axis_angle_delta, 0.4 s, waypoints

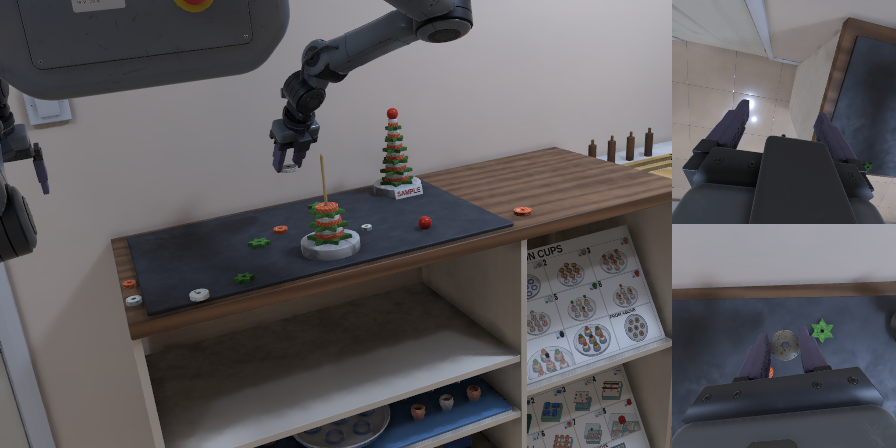R 596 -326 145, 57 10 -82, 18 -98 0, 40. L 511 227 210, 29 0 -96, 0 -100 0, 94. Base. Camera -824 73 513, 89 -31 -34, -36 -93 -10

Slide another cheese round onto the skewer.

right position: -13.1 -1.0 6.5; rotation: 0.01 0.03 1.00 13.6; gripper: 3.6
left position: 0.0 0.0 0.0; rotation: 0.90 -0.28 0.35 0.1
base: 0.0 0.0 0.0
